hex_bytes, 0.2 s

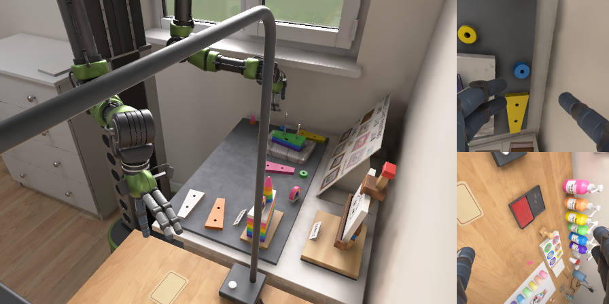R -157 579 494, 35 76 -55, 58 -64 -51, 126, tips 0 -75 146, 12 74 147, -12 74 147. L 222 678 1288, 22 94 24, 42 -32 85, 57, tips 0 38 145, 12 -36 146, -12 -36 147. Base. Camera 835, 0 59 81, 100 0 0

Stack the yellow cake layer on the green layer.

8008008008008008000008008008008008008008008008006B57E09708A78687BB8C7800800800800800800800800800800800800
